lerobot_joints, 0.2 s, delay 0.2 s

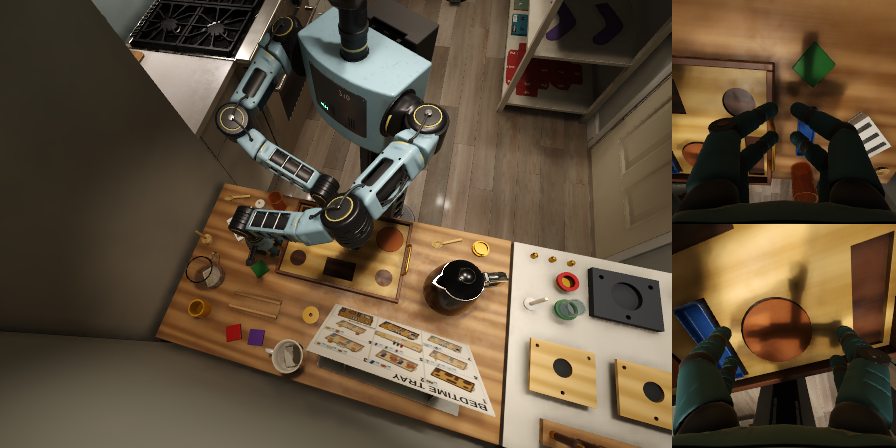R joints 77 -4 -114 97 -107 70 3, 279 90 48, 1 0 -100, 24 -97 0, 109, tips 19 -63 131, 19 62 131, -19 62 131, -19 -62 131. L joints 89 10 -115 74 -83 66 6, 499 27 95, -1 0 -100, 55 -83 0, 12, tips 19 14 131, 19 -14 131, -19 -14 131, -19 15 131. Torso joints 764. Base. Camera 511 469 1035, -22 -34 -92, -71 70 -9
{"right_j1.pos": 77.5, "right_j2.pos": -4.4, "right_j3.pos": -113.6, "right_j4.pos": 97.2, "right_j5.pos": -106.7, "right_j6.pos": 69.9, "right_j7.pos": 3.3, "right_grip.pos": 97, "right_thumb_x.pos": 19.0, "right_thumb_y.pos": -62.8, "right_thumb_z.pos": 130.9, "right_index_x.pos": 18.6, "right_index_y.pos": 61.9, "right_index_z.pos": 131.3, "right_middle_x.pos": -18.6, "right_middle_y.pos": 62.4, "right_middle_z.pos": 131.4, "right_ring_x.pos": -18.6, "right_ring_y.pos": -61.8, "right_ring_z.pos": 131.4, "left_j1.pos": 89.3, "left_j2.pos": 10.4, "left_j3.pos": -114.6, "left_j4.pos": 74.2, "left_j5.pos": -83.4, "left_j6.pos": 66.3, "left_j7.pos": 6.1, "left_grip.pos": 11, "left_thumb_x.pos": 18.6, "left_thumb_y.pos": 14.1, "left_thumb_z.pos": 130.9, "left_index_x.pos": 18.6, "left_index_y.pos": -13.9, "left_index_z.pos": 131.0, "left_middle_x.pos": -18.6, "left_middle_y.pos": -14.1, "left_middle_z.pos": 131.2, "left_ring_x.pos": -18.6, "left_ring_y.pos": 14.9, "left_ring_z.pos": 131.2, "t1.pos": 764.1, "forward.pos": 0.0, "left.pos": 0.0, "turn_left.pos": 0.0}

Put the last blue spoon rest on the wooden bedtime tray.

{"right_j1.pos": 81.8, "right_j2.pos": 15.9, "right_j3.pos": -116.5, "right_j4.pos": 120.4, "right_j5.pos": -113.1, "right_j6.pos": 70.2, "right_j7.pos": 24.3, "right_grip.pos": 98, "right_thumb_x.pos": 18.9, "right_thumb_y.pos": -63.3, "right_thumb_z.pos": 130.9, "right_index_x.pos": 18.6, "right_index_y.pos": 62.9, "right_index_z.pos": 131.3, "right_middle_x.pos": -18.6, "right_middle_y.pos": 63.5, "right_middle_z.pos": 131.3, "right_ring_x.pos": -18.6, "right_ring_y.pos": -62.8, "right_ring_z.pos": 131.3, "left_j1.pos": 81.5, "left_j2.pos": -5.3, "left_j3.pos": -114.6, "left_j4.pos": 57.6, "left_j5.pos": -84.3, "left_j6.pos": 65.4, "left_j7.pos": 7.0, "left_grip.pos": 10, "left_thumb_x.pos": 18.6, "left_thumb_y.pos": 14.6, "left_thumb_z.pos": 131.0, "left_index_x.pos": 18.6, "left_index_y.pos": -14.5, "left_index_z.pos": 131.1, "left_middle_x.pos": -18.6, "left_middle_y.pos": -14.0, "left_middle_z.pos": 131.2, "left_ring_x.pos": -18.6, "left_ring_y.pos": 14.3, "left_ring_z.pos": 131.2, "t1.pos": 764.2, "forward.pos": -0.1, "left.pos": -0.1, "turn_left.pos": 0.0}
